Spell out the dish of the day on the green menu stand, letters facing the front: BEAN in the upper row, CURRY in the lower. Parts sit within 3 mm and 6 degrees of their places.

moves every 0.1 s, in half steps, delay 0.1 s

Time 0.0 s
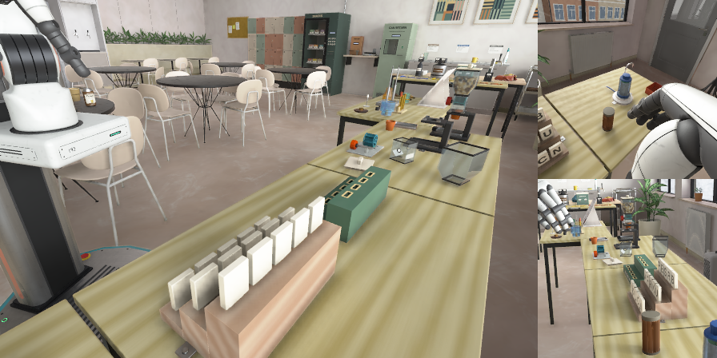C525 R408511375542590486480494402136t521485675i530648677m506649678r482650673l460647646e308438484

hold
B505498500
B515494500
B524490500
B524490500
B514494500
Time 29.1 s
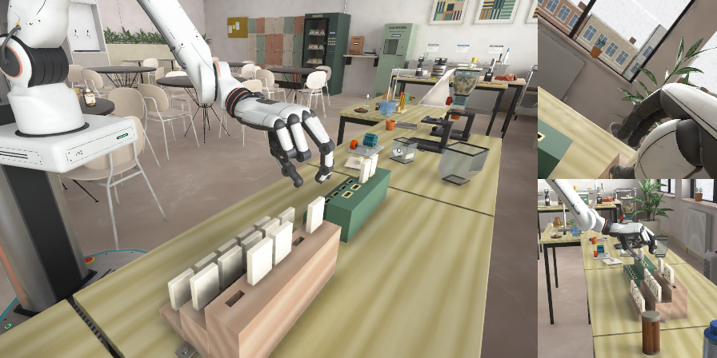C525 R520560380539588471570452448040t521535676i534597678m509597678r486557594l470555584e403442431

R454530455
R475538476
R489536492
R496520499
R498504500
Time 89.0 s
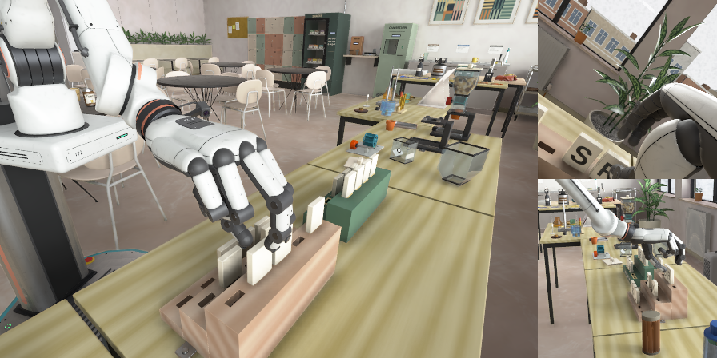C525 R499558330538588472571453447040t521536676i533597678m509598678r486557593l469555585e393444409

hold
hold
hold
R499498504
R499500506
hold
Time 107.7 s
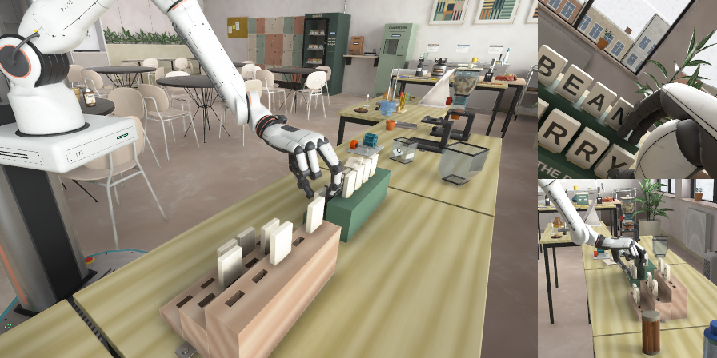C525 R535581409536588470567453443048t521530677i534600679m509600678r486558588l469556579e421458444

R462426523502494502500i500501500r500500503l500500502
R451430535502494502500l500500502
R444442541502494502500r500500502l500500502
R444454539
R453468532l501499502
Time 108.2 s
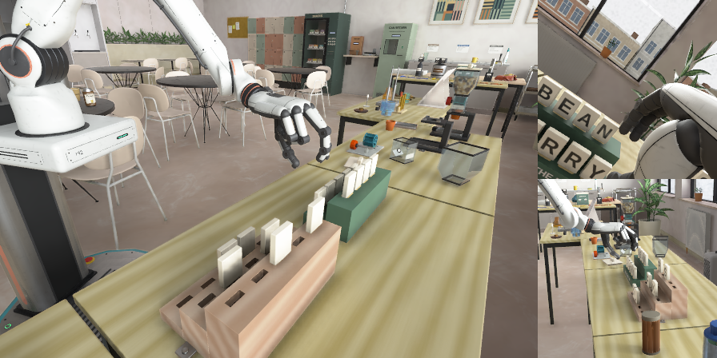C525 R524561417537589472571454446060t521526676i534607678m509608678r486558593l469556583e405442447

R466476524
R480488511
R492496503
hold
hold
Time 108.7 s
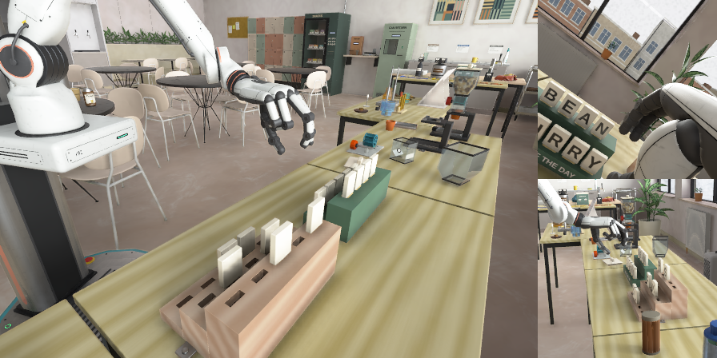C525 R517556422536589473571455447060t521526676i534607678m509608678r486558594l470555585e398437449

R498498500
hold
hold
hold
hold
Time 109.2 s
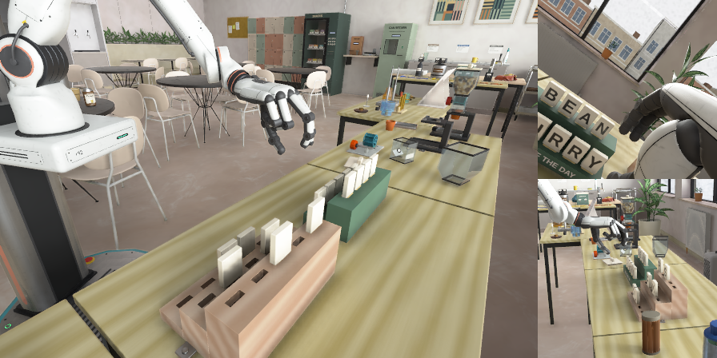C525 R517556422536589473571455446060t521526676i534607678m509608678r486558594l470555585e398437449

hold
hold
hold
hold
hold
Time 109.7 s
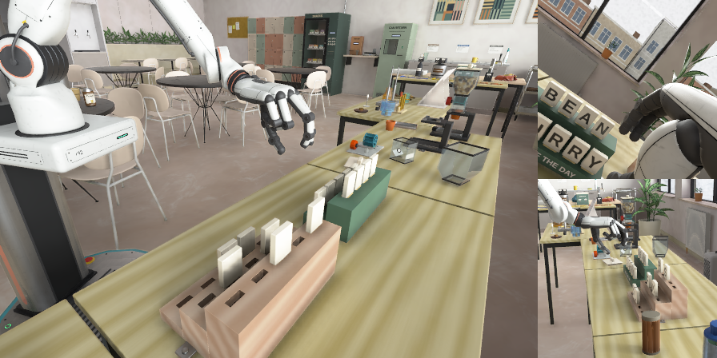C525 R517556422536589473571455446060t521526676i534607678m509608678r486558594l470555585e398437449

done
